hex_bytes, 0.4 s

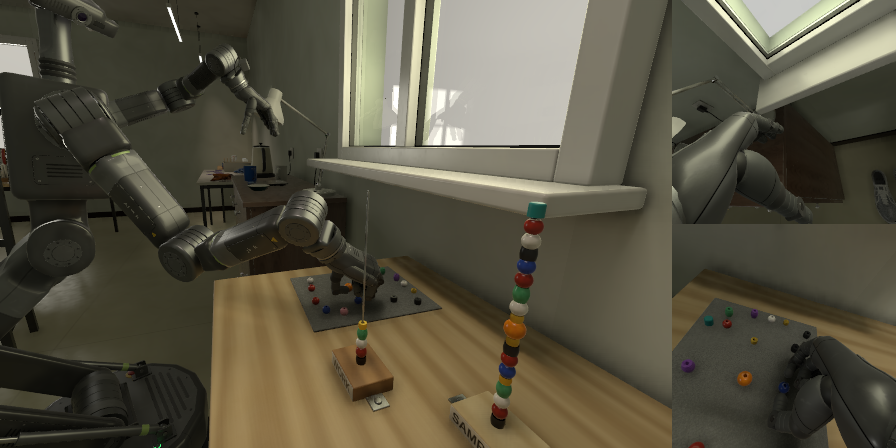R 44 293 565, -4 95 31, 99 0 11, 12, tips 17 27 107, 18 66 108, 7 44 74, -10 40 66, -21 39 59. L -248 -47 1021, 0 100 0, -74 0 -67, 96, tips 15 12 123, 21 -106 124, 4 -106 125, -13 -107 122, -28 -104 102. Camera 315, 0 25 97, 100 -2 0

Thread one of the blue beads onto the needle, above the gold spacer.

7A78378BB800800800F0C7FD81B80180A7B3801800800800800800800800800800801800800800800800000800800800800800800800800800800800800800800800
